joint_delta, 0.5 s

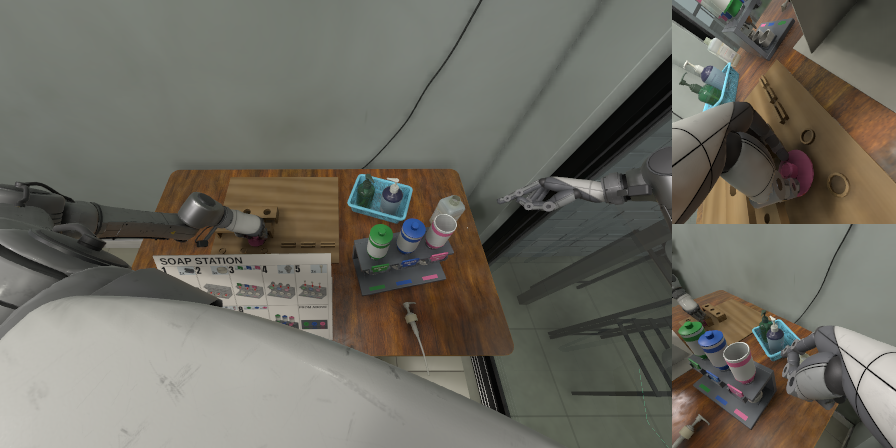R joints 35 44 -21 84 93 -84 -9, 618 -263 300, -47 33 -82, 68 73 -10, 0, tips 27 85 103, 30 114 134, 5 43 70, -11 40 63. L joints 12 68 -67 78 -31 18 52, 432 448 37, 19 15 -97, -37 93 7, 14, tips 15 -29 134, 16 -72 135, 7 -47 80, -11 -43 71. Torso joints 912. Base. Head 22 58. Camera 118 26 846, 49 20 -85, 37 -93 0

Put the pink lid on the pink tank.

R501500500499500500500500t500500499i500504498m500500500r500500501 L489492519486508524476494t501494500i500504501m500500500r500500500 B500500500
